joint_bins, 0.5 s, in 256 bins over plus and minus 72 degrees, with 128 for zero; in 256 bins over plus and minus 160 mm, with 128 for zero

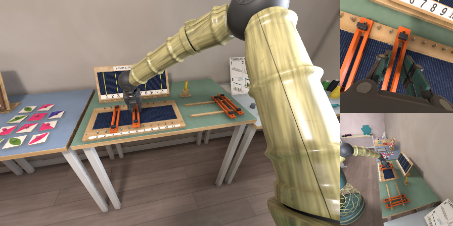R joints 130 8 43 96 104 44 75, 841 65 61, 45 1 -89, 3 -100 0, 35. Torso joints 490. Base. Camera 137 -15 514, 80 -14 -59, -17 -99 0

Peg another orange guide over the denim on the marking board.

127 127 127 128 126 127 130 56 128 128 128 128
